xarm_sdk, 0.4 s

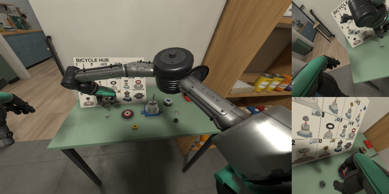R 574 -32 90, -1 -1 -100, 40 -92 0, 13, tips 15 27 124, 16 67 125, 6 43 74, -10 40 66, -21 39 60. L 451 213 194, 0 1 -100, -100 0 0, 96, tips 15 12 123, 21 -106 124, 4 -106 125, -13 -107 122, -28 -104 102. Base. Camera 142 -37 449, 71 -36 -61, -41 -91 6
right.set_servo_cartesian([573.7, -31.8, 89.6, 179.9, 0.7, 23.7])
right.set_gripper_position(112)
right.move_thumb(15.5, 27.4, 124.0)
right.move_index(15.6, 66.9, 125.5)
right.move_middle(6.4, 43.2, 74.2)
right.move_ring(-9.8, 40.3, 66.0)
right.move_little(-21.4, 39.2, 59.8)
left.set_servo_cartesian([450.6, 212.9, 194.3, 180.0, 0.3, -90.0])
left.set_gripper_position(850)
left.move_thumb(15.1, 12.0, 123.1)
left.move_index(21.1, -105.7, 124.2)
left.move_middle(4.0, -106.2, 125.3)
left.move_ring(-12.5, -106.9, 121.5)
left.move_little(-28.1, -104.4, 102.2)
base.move(0.0, 0.0, 0.0)

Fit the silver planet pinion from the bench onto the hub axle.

right.set_servo_cartesian([575.2, -9.4, 39.7, 180.0, 0.1, 26.6])
right.set_gripper_position(110)
right.move_thumb(15.6, 27.9, 124.3)
right.move_index(15.5, 66.6, 125.4)
right.move_middle(5.8, 43.2, 73.9)
right.move_ring(-9.8, 40.8, 65.5)
right.move_little(-20.6, 38.8, 59.8)
left.set_servo_cartesian([450.8, 212.6, 194.5, 180.0, 0.3, -90.0])
